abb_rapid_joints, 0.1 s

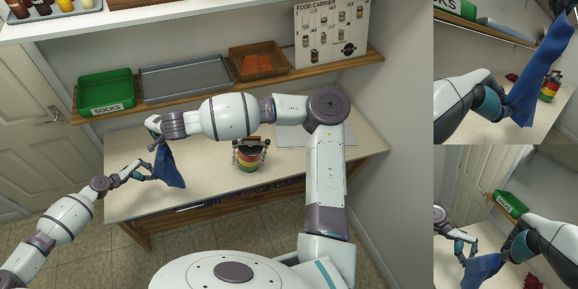R joints 125 28 -100 110 65 -61 68, 687 101 1239, 12 5 -99, 90 42 13, 0, tips 18 47 155, 27 59 153, 6 60 153. L joints 80 61 -86 96 140 -25 -20, 694 178 982, -16 -73 -67, -92 35 -17, 0, tips 22 -45 154, 32 -63 155, 6 -59 153. Torso joints 530. Base. Camera 49 21 2036, 56 -14 -81, -27 -96 -2
T_ROB_R: MoveAbsJ [125.2,27.8,-100.3,110.0,65.1,-61.3,67.8], vmax, fine, tool0;
T_ROB_R: g_MoveTo 0.0;
T_ROB_R: Set_thumb [18.5,46.8,154.7];
T_ROB_R: Set_index [26.9,59.0,153.3];
T_ROB_R: Set_middle [6.1,59.8,153.3];
T_ROB_L: MoveAbsJ [79.7,61.4,-85.6,96.2,140.0,-25.1,-20.1], vmax, fine, tool0;
T_ROB_L: g_MoveTo 0.0;
T_ROB_L: Set_thumb [22.2,-45.3,153.9];
T_ROB_L: Set_index [31.6,-62.6,155.0];
T_ROB_L: Set_middle [5.7,-59.4,153.4];
Set_torso [529.7];
Set_base [0.0,0.0,0.0];

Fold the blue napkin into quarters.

T_ROB_R: MoveAbsJ [124.4,28.5,-100.6,110.5,64.8,-60.8,68.1], vmax, fine, tool0;
T_ROB_R: g_MoveTo 0.6;
T_ROB_R: Set_thumb [24.1,81.0,141.2];
T_ROB_R: Set_index [28.8,44.0,146.3];
T_ROB_R: Set_middle [6.8,52.8,149.5];
T_ROB_L: MoveAbsJ [83.6,63.7,-89.8,98.1,136.8,-24.1,-17.9], vmax, fine, tool0;
T_ROB_L: Set_thumb [24.7,-73.4,143.0];
T_ROB_L: Set_index [28.3,-42.8,146.3];
T_ROB_L: Set_middle [6.4,-53.6,150.1];
Set_torso [531.2];
Set_base [0.1,-0.1,0.0];
